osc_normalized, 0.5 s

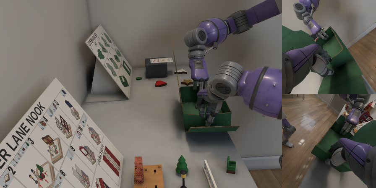R 488 -137 820, 0 -12 -99, 5 99 -12, 4, tips 16 41 124, 23 61 124, 6 60 123, -10 44 55. L 519 88 824, 18 -7 -98, -4 100 -7, 23, tips 15 -28 125, 24 -66 126, 6 -66 125, -10 -40 66. Base. Camera 707 864 1273, 2 -92 -40, -100 1 -7

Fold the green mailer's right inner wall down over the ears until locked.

[0.000, 0.000, 0.000, 0.000, 0.000, 0.000, 1.00, -0.005, -0.007, 0.005, 0.000, 0.000, 0.000, 0.001, -0.010, -0.004, 0.000, 0.000, 0.000, 0.026, 0.000, 0.002, 0.012, -0.041, -0.002, 0.51, 0.000, 0.000, 0.000, 0.000, 0.000, 0.000, 0.000, 0.000, 0.000, 0.000, 0.000, 0.000, 0.000, 0.000, 0.000]
